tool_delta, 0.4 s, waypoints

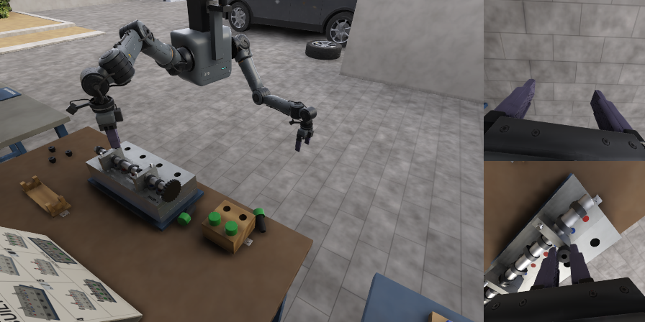R -426 491 735, 0 100 0, -39 0 92, 22. L 371 860 1270, 0 100 0, 67 0 74, 94. Base. Camera 1526, 1 61 79, 100 -1 0

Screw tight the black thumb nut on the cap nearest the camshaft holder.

R501500499500500599491 L500500500 B500500500
